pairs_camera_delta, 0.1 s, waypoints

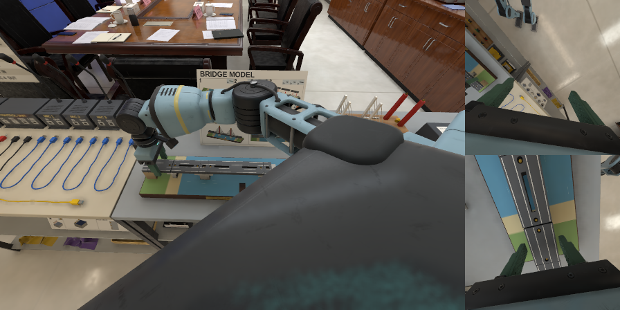R -250 33 626, 1 63 77, -4 77 -63, 64. L -420 157 145, 0 63 78, -79 48 -39, 110. Base. Head -38 51. Camera 1392, 0 -63 -78

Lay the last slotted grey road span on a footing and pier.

R: position x=+0 y=+0 z=-1 rotation rx=+0.0 ry=-0.4 rz=-0.3 | L: position x=+0 y=+0 z=-1 rotation rx=+0.1 ry=+0.2 rz=-0.1 | base forward=+0 left=+0 turn_left=+0.0 | head pan=+0.5 tilt=+0.0
